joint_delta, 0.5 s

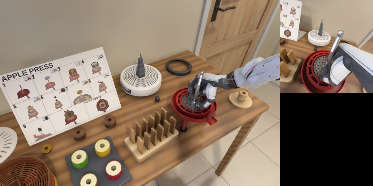R joints 11 26 112 63 36 -86, 653 43 80, -7 35 -93, 98 20 0, 9, tips 25 45 154, 26 86 156, 9 64 89, -14 61 79, -31 60 72. Torso joints 488. Base. Camera 95 372 711, 72 -11 -69, -15 -99 0

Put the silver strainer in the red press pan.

R500501502508500492506t500495500i500503500m500500500r500500500l501499501 B500500500
